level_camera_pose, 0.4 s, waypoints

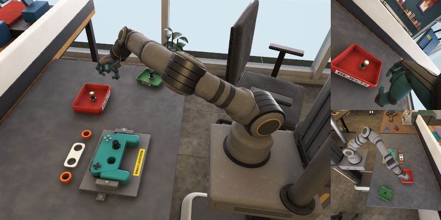R -213 593 787, -1 100 0, -90 -1 44, 19, tips 13 17 90, 14 61 92, 5 36 62. Base. Camera 1560, 1 70 72, 100 -1 0
R447648447499600500410499544019t500500500i500500500m500500500 B500500500

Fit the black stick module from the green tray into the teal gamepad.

R471649460500600500418500557019
